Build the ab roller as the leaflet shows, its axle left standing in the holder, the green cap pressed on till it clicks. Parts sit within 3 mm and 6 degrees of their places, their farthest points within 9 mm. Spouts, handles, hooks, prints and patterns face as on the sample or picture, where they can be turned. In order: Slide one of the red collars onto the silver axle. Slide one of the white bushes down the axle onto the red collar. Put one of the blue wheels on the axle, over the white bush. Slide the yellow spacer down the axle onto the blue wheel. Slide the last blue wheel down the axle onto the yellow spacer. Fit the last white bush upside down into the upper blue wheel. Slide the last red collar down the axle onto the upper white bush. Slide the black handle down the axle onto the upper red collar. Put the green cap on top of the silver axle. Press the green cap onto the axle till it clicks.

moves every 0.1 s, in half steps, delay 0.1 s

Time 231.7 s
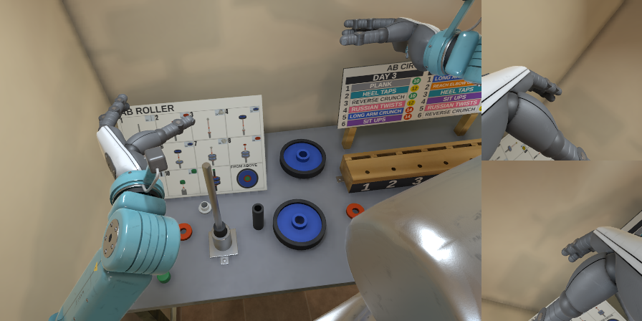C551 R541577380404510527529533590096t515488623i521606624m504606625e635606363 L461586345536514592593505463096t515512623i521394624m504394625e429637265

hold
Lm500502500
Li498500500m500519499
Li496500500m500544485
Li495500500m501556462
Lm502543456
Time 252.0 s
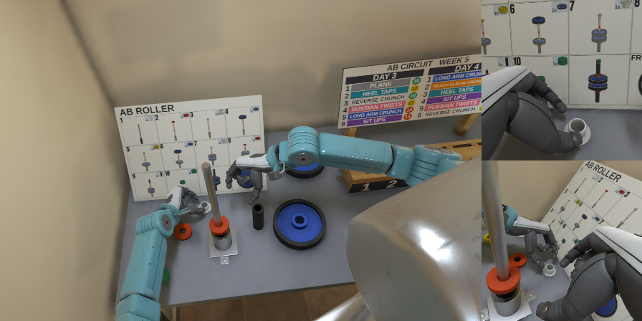C551 R489679369468588465427500568040t515509624i515584625m506544574e595647358 L458712381554580527545500411018t516476624i516430625m506456574e449655277

L513518506t500496500i500504500
Lt500496500i500504500
L502502501t500496500i500504500
Lt500496500i500505500
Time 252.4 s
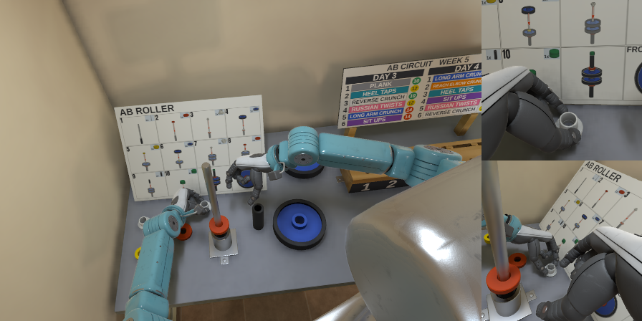C551 R489679369468588465427500568040t515509624i515584625m506544574e595647358 L459714382554580527545500411013t516473624i516433625m506456574e451655278

Lt500499500i500501500
Lt500493498i501507498m500500499
Lt501486496i502513496m500500497
Lt501482494i502517494
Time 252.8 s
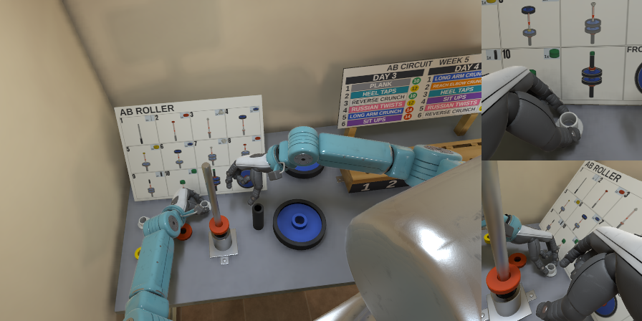C551 R489679369468588465427500568040t515509624i515584625m506544574e595647358 L459714382554580527545500411010t516471624i516435625m506456574e451655278

Lm500500497
Lt501482494i502517494m500500497
Lm500500497
R502496501 L498496499t501483495m500500497
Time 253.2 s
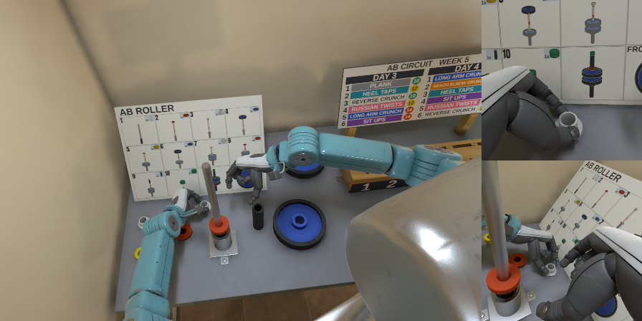C551 R489679369468588465427500568040t515509624i515584625m506544574e595647358 L459714382554580527545500411009t516470624i515436625m506456570e451655278

R509472509 L490470498500502500500m500500497
R518444519e514468522 L479440497500504500500
R524420529 L470412493500504500500m500500497
R529410533 L468398488500504500500
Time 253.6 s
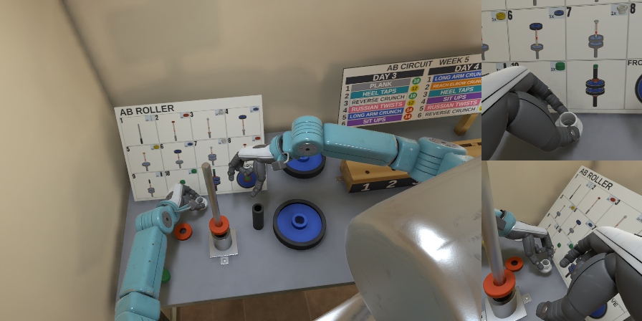C551 R492671371468588466427500568040t515509624i515584625m506544574e596643361 L456706381554580526544500410009t516470624i515436625m506456567e447653276

R527418528 L472390485500500500500m500500497
R520440520 L477394483500496500500e454460475
R510468511 L483412484
L486436487498498499500m500499499
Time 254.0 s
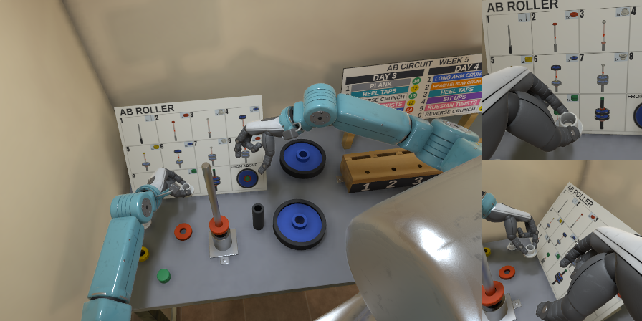C551 R497655377468588466427500568040t515509624i515584625m506544574e600634365 L450681377553580527545501411009t516470624i515436625m506456564e435644270

R500500500 L492466494
L498488499
hold
hold
B499499501
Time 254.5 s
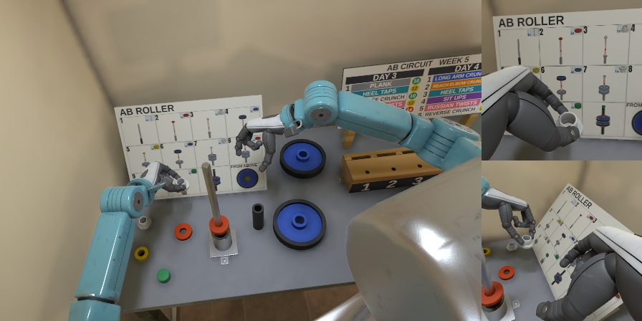C551 R497655377468588465427500568040t515509624i515584625m506544574e600634365 L449677376553580527545500411010t516470624i515436625m506455563e434642269

B493493511
B484484527
B476476539
L504496497502500501500 B476476540
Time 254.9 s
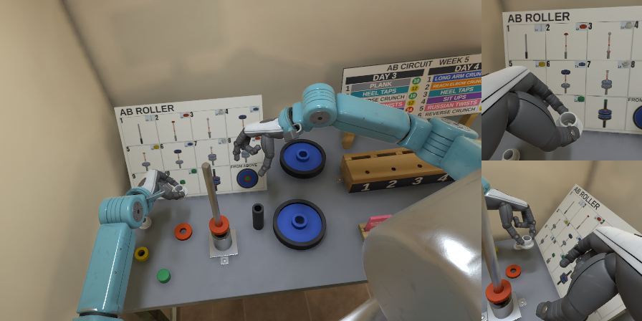C551 R496655372470588464423500564040t515509624i515584625m506544574e600635366 L449677369552580530550499413010t516470624i515436625m506455563e438642263

B483483528
hold
hold
hold
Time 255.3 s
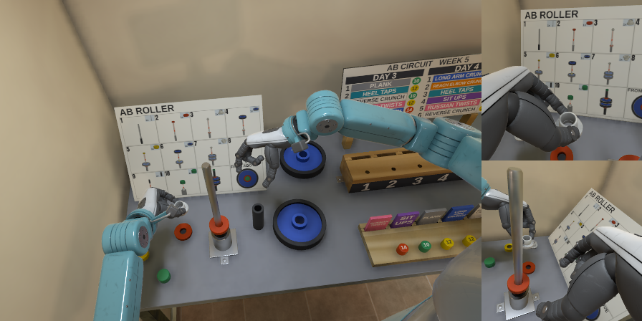C551 R498655365472588462419500559040t515509624i515584625m506544574e601634366 L450677359550580534556500417010t516470624i515436625m506455563e448643250

hold
hold
hold
L500500500
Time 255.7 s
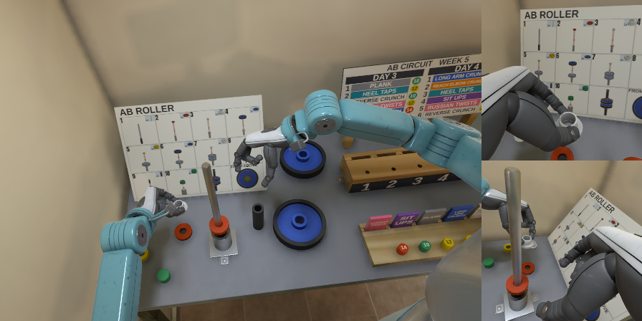C551 R497655365472588462419500559040t515509624i515584625m506544574e600634366 L450677359550580533556500417010t516470624i515436625m506455563e448643250

hold
hold
Lt500482495
hold
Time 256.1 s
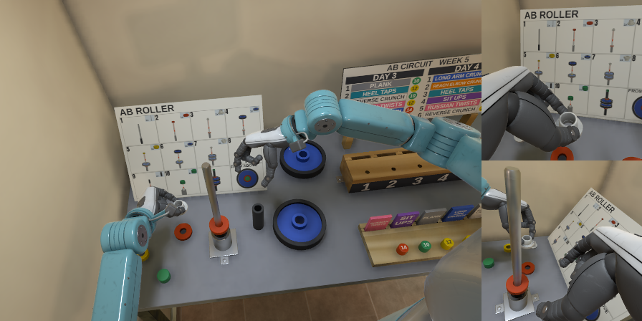C551 R497655365472588462419500559040t515509624i515584625m506544574e600635366 L450677359550580533556500417010t516470624i515436625m506455563e448643250

R500508500e497516498 L500508500e503516502
R500524500e492542493 L500524500e510540503
R499542502e491562492 L502542501e511560505
R499552502e491570492 L499552502e511568505
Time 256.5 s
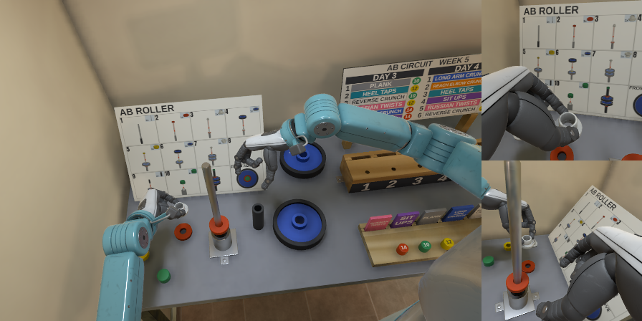C551 R497660365472588462419500559040t515509624i515584625m506544574e599642365 L450682359550580533556500417010t515470624i515436625m506455563e449650251

R498552499e491570495 L500554500e510566503
R500546500e492562498 L500546500e507560504
R500540500e493556500 L500540500e502556504
R500538500e492556502 L500536500e502554504
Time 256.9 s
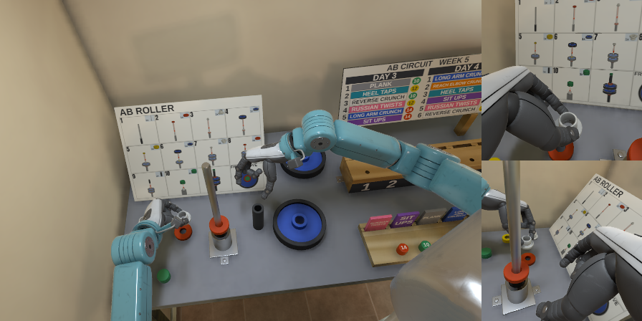C551 R497671365472588462419500559040t515509624i515584625m506544574e598656364 L450692359550580533556500417010t515470624i515436625m506455563e451663251

R500536500e490556501 L500534500e502556504
R501526498e487552502 L500524500e500554504
Re488534500 Le502534504
R501498498
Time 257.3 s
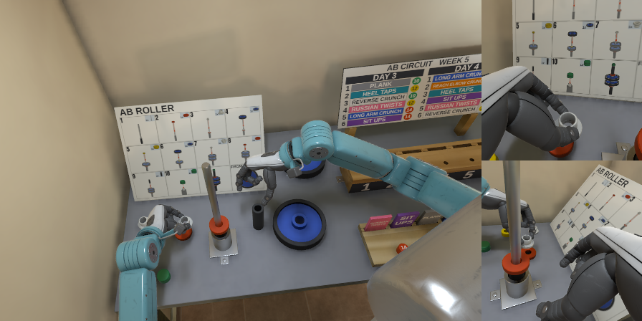C551 R497676365472588462419500559040t515509624i515584625m506544574e596667364 L450698359550580533556500417010t515470624i515436625m506455563e451674252

hold
hold
R499504502
E500498
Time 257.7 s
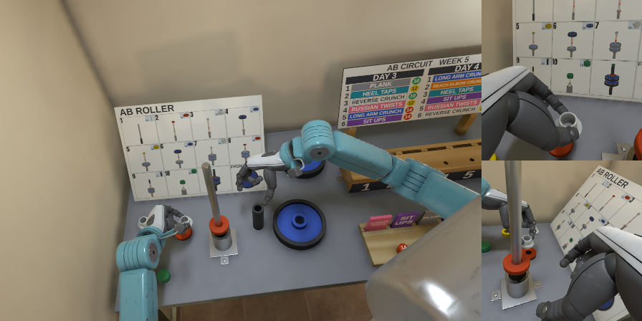C551 R497676365472588462419500559040t515509624i515584625m506544574e596666364 L450697359550580533556500417010t515470624i515436625m506455563e451674252

E504483
E509458
L500500500 E513438
E513437
